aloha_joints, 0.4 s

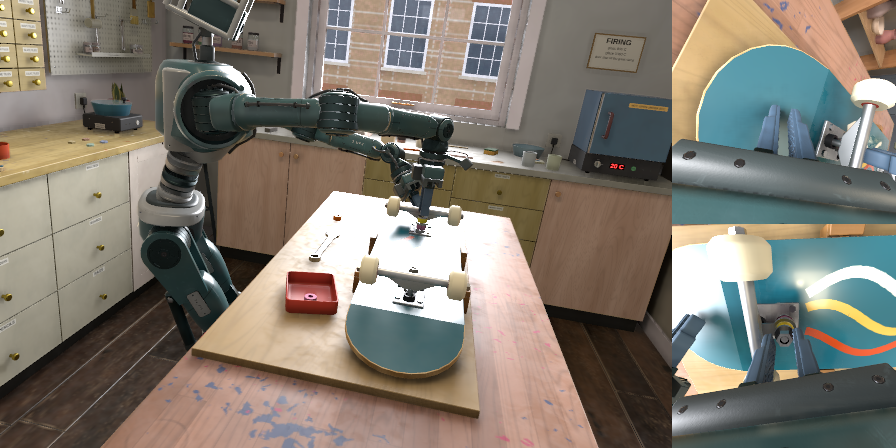R joints 99 38 -107 65 -78 84 -141, 579 -297 130, -1 0 -100, -24 -97 0, 23. L joints 74 -12 -79 32 -94 43 -149, 640 -170 70, 35 -60 -72, -20 -80 57, 12. Torso joints 416. Base. Camera 48 -1445 492, 24 91 -32, 97 -22 10
[1.299, -0.208, -1.378, 0.561, -1.635, 0.750, -2.607, 0.11, 1.735, 0.668, -1.860, 1.133, -1.368, 1.465, -2.469, 0.21, 0.416, 0.000, 0.000, 0.000]

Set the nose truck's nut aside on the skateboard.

[1.296, -0.216, -1.375, 0.545, -1.631, 0.752, -2.619, 0.11, 1.744, 0.667, -1.878, 1.137, -1.360, 1.456, -1.587, 0.21, 0.416, 0.000, 0.000, 0.000]
